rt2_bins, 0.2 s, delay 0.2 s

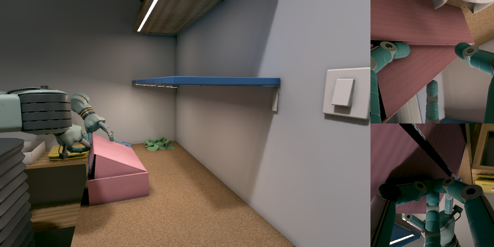R 410 174 130, 42 63 -65, -77 63 12, 0, tips 0 -5 143, 6 4 145, -6 4 145. L 482 276 120, 54 -40 -74, 49 87 -12, 66, tips 0 41 147, 35 -21 146, -35 -20 147. Base. Camera 584 -784 385, 23 96 -17, 97 -23 1

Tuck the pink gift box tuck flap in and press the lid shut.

0 128 128 128 128 127 127 249 128 111 137 148 139 144 109 139 144 128 128 128 128 128 128 121 128 128 128 128 128 128 128 128 128 128 128 128
